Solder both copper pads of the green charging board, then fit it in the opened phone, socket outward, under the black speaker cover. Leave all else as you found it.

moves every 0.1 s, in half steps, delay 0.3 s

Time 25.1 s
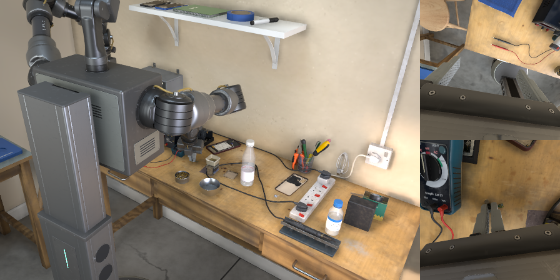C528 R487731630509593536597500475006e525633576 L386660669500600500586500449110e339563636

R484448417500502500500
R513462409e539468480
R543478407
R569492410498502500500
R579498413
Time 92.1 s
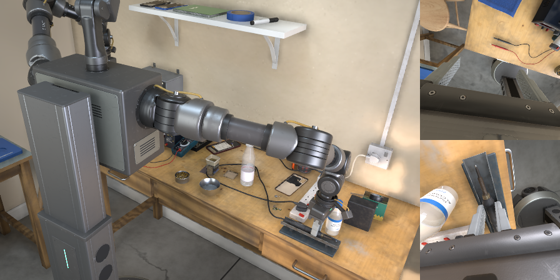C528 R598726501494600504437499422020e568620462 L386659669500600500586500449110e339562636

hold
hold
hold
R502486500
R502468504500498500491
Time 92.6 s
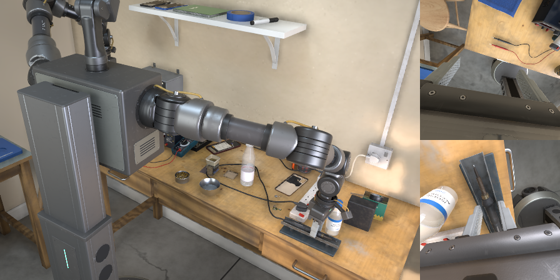C528 R598726501494600504437499422032e568620462 L386659668500600500586500449110e339562636

R495456522500498498500
R487460543498498498478
R477476574497496496500e516490538
R472494597497494496491
R469504609497494496500
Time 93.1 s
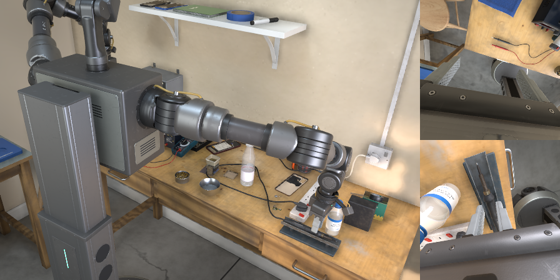C528 R598720504495600504438500422016e568618461 L386659668500600500586500449110e339562636

R470512601495496495500
R477526576497496496500
R484544546
R492550519
R497546506
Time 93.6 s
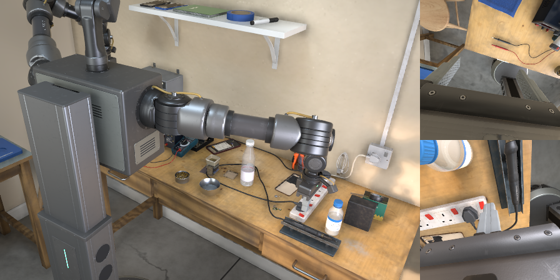C528 R590720528499600500441499419000e572619480 L386660669500600500586500449110e339563636

R500536500
R500528500
R500516500
hold
hold
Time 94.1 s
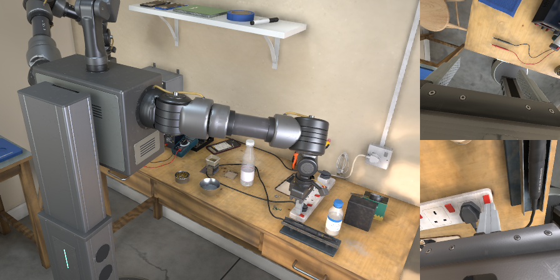C528 R589730531499600500442500419000e573624485 L386659668500600500586500449110e339563636

hold
hold
R502492498
R502472498500498500500
R500454502502490500500
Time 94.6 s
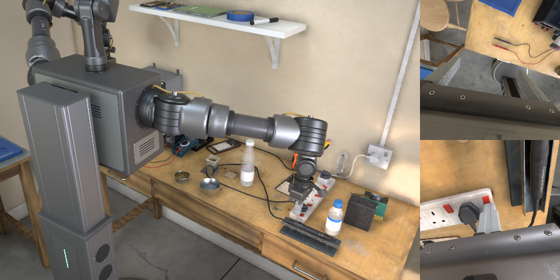C528 R589730531500600500442500419000e573624485 L386660668500600500586500449110e339563636

R494452503502480498510
R485468506504470497506
R485486508504464497507
R487498508504460497500
R487502508504460497504
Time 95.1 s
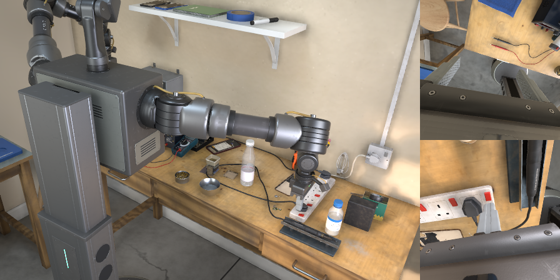C528 R589722531500600501449501414000e573620481 L386659668500600500586500449110e339563636

R485502508506460497500
R485500508506460497503e499496492
R483500508506460497500e499494492
R485500508504460497500e499492492
R485502508505460495500
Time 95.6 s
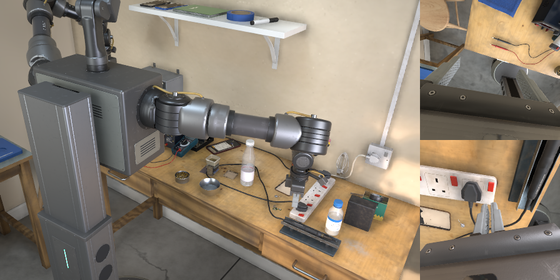C528 R585722534502600507484507402008e572620478 L386659668500600500586500449110e339563636

R487500510505462495504
R485500508505462495500
R485500506505462495500
R485500508505460493500
R487500508505460493500
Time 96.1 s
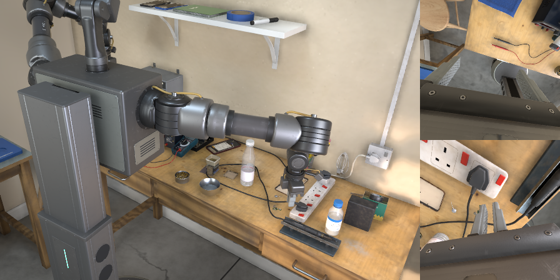C528 R581722536503599512518511402012e572619477 L386659669500600500586500449110e339563636

R487500508505462493500
R487500507505462493503
R485500508503462490500
R485500508503462490500
R485500508503462490500
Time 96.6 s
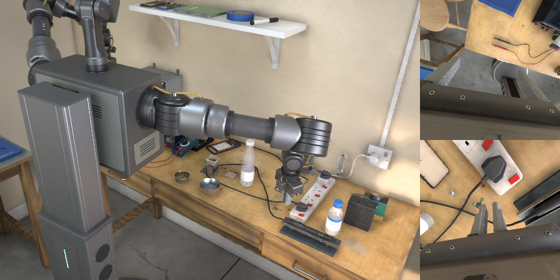C528 R578722538505598517550512415012e571619475 L386659669500600500586500449110e339563636

R485502508503462490500
R485500508503460490500
R485500508503462490500
R485500508503462490500
R485500508503462488500e500496500
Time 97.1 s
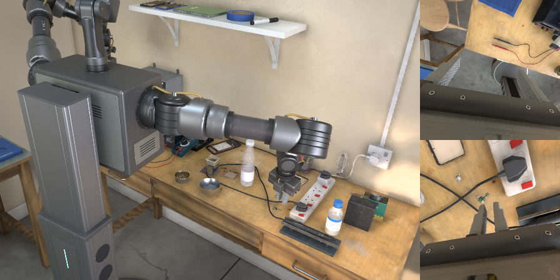C528 R574722540507598521574509434015e571620474 L386659669500600500586500449110e339563636

R487500508503464490500
R489500509503468490500
R489500505503476492500
R492500503503484494500
R496500502502492498500
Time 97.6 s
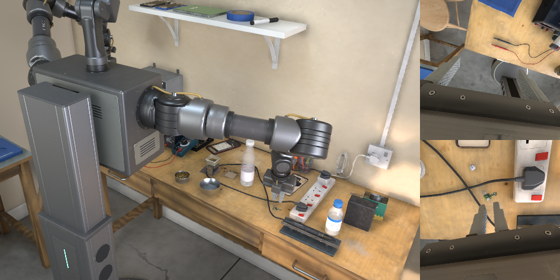C528 R571722542508596526592503461015e571619473 L386659669500600500586500449110e339563636

hold
hold
R502514504
R503530508
R505544513
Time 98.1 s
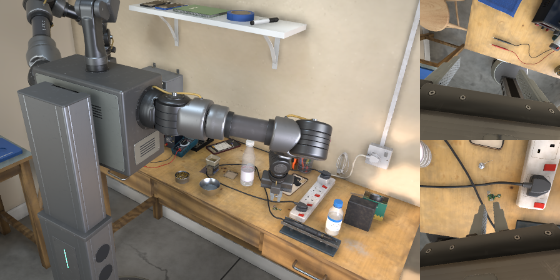C528 R569722543508596528596500471015e571620472 L386659669500600500586500449110e339563636

R506546515
R505540513
R503530508
R501520506
R502516504
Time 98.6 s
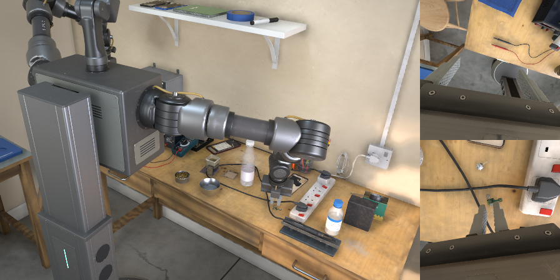C528 R570731545508596528596501471015e572624479 L386659669500600500586500449110e339563636

R502510502
hold
hold
hold
R498500500500500500497
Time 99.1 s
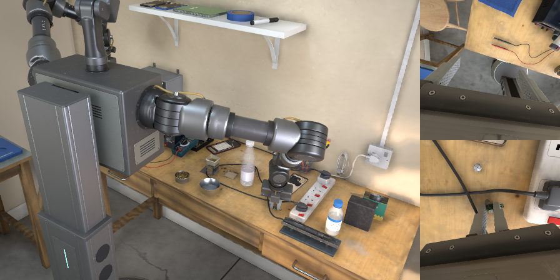C528 R571735546508596528596501471015e572626481 L386659669500600500586500449110e339563636

hold
hold
R500500500500500500497
hold
R500500500500500500497
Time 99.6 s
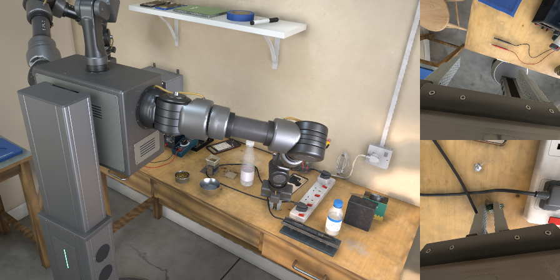C528 R571735546508596528596501471012e572626481 L386659669500600500586500449110e339563636

hold
hold
hold
hold
R500480500
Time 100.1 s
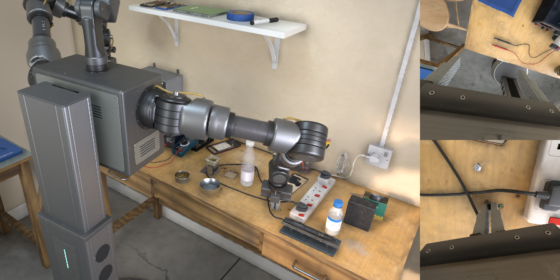C528 R571735546508596528596501471006e572626481 L386659669500600500586500449110e339563636

R500460502
R500440514497500494500
R499432528494500485500e505472525
R498422548491500477500e509468556
R499416562489500471500e512462584
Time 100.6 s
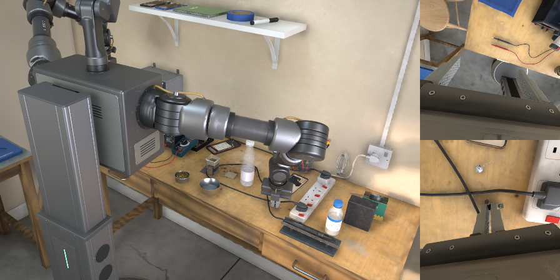C528 R571729547509596528596499471006e572623480 L386659668500600500586500449110e339563636

R498412570490500467500e509456610
R498410570488500466500e501452629
R498410570488500466500e489448642
R498410570488500466500e474436648
R498410570488500466500e453410659
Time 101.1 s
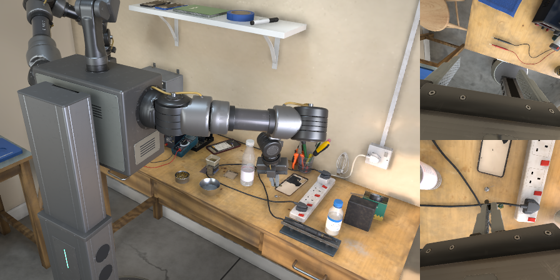C528 R570710560529593521593477472006e574613500 L386659669500600500586500449110e339563636

R498410570488500466500e433392657
R497416576496500467500e423400638
R494426584506498470500e422420613
R491450588519494480500e445454572
R489472587530490487500
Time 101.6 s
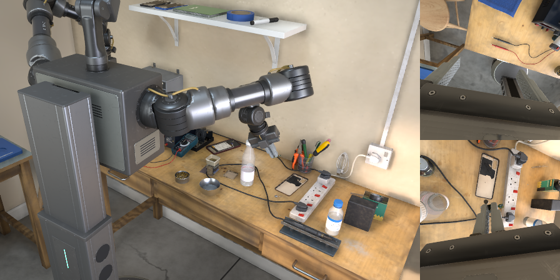C528 R570686579556582513582448476006e562592535 L386660669500600500586500449110e339563636

R490486585535488492500
R489488587537488494500e503526508
R489486587537488494500e505528505
R488484585537488492500e510538501
R488484579535488492500e515544496
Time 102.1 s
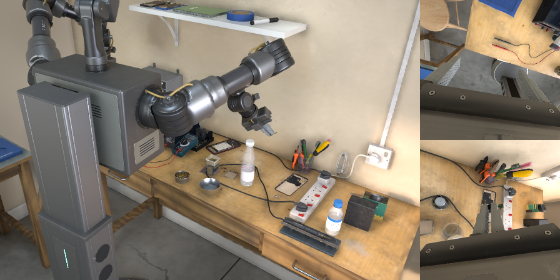C528 R567678601564569535577445468006e555588546 L386659668500600500586500449110e339563636

R490486569531488494500e520548488
R494490554525492497500e518542486
R495494538518494498500e516534486
R498496520
R499498506504498498500
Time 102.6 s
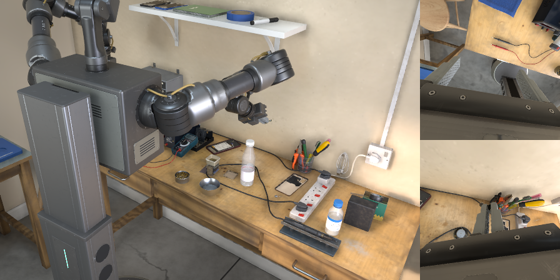C528 R565675618563554556577450462006e557598546 L386660669500600500586500449110e339563636

hold
hold
hold
hold
hold
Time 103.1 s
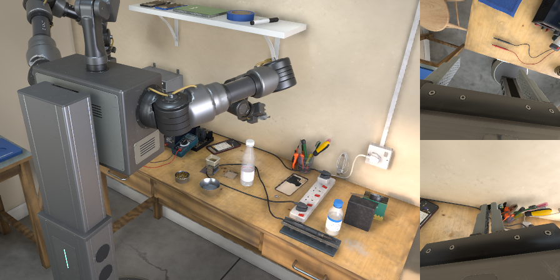C528 R564674622562550560578452460006e559600545 L386660669500600500586500449110e339563636

B500500504
B500500516
B500500534
R496498503 L496500500 B500500551
L492502501 B500500561
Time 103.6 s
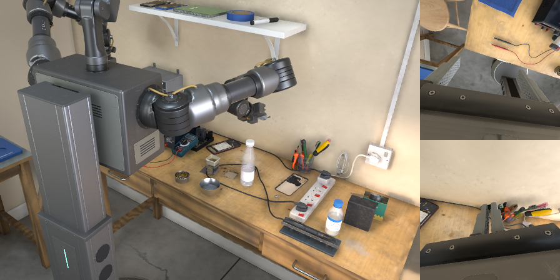C528 R564674623562550561578452460006e558600547 L385659668500600500587500450110e337562635

R494498503 B500500564
B500500559
B500500547
B500500531
R504502497 B500500513
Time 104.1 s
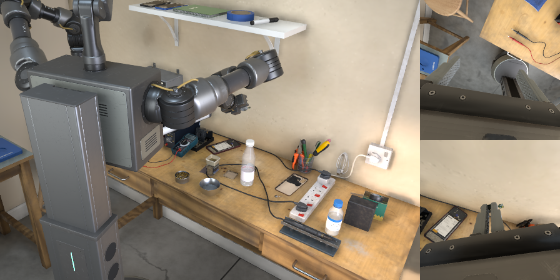C528 R538674651549550572584452476006e548600576 L354660660500600500595500468110e313563617

R504500497 L506498501
hold
hold
R500500500
hold
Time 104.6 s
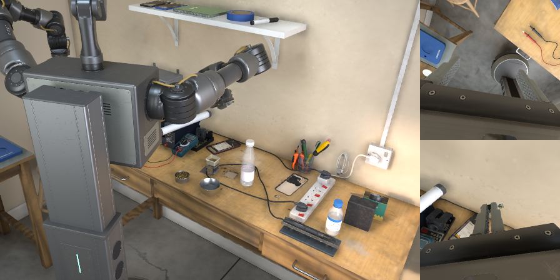C528 R528674659543550575586452483006e544600583 L344659655500600500597500475110e308562611

hold
hold
hold
R496506498495502505500
R492514497491504511500
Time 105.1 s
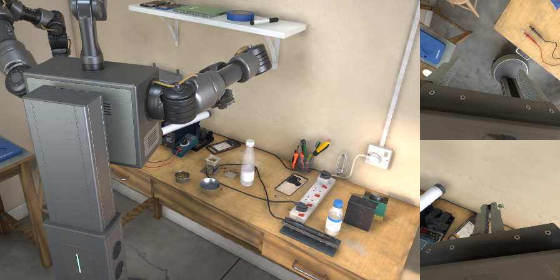C528 R528674659543550575586452483006e544600583 L344659655500600500597500475110e308562611

R486526496484504516500
R484534496479506522500
R482538496475508525500
R481540494475508527500
R479540493475508527500
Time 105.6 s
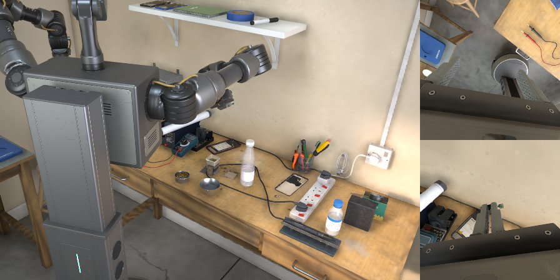C528 R527678659540559570589457484006e544601584 L344659655500600500597500475110e308562611

R479540493474510529500
R477540493472510529500
R477540493472508529500
R477536493474508529500
R477536493476510529500
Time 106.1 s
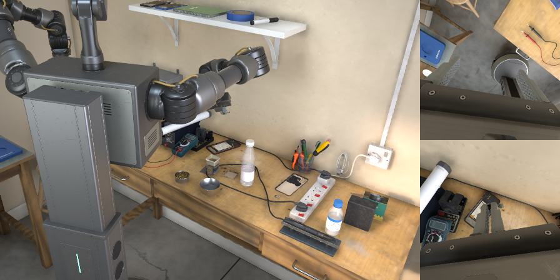C528 R522688657529581552596476484006e542604585 L344659655500600500597500475110e308562611

R477540493481516528500
R477542493483522524500
R479542493490530515500
R480538498495536507500
R482538498498538502500
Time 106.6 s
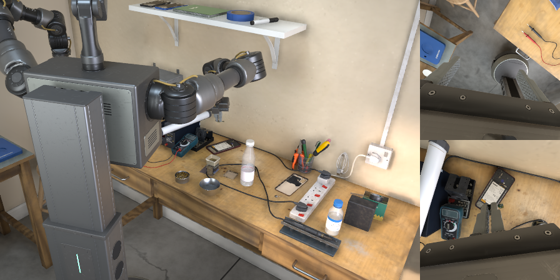C528 R516698656511594532597496477006e540610588 L344659655500600500597500475110e308562611

R484538498500540500500
R484536498500540500500e463524524
R484536496500540500500
R484536496500538500500
R484536496500538500500
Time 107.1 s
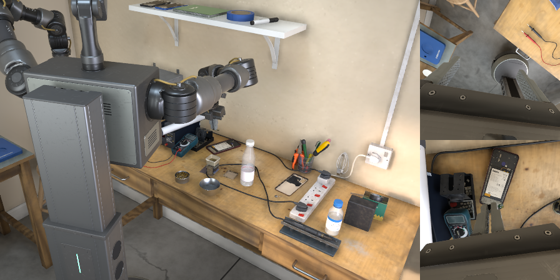C528 R511709655516596524584500445006e532617593 L344659655500600500597500475110e308563611

R484534498500536500500
R486530498500534500500
R488524499500526498500
R492518497500518498500
hold
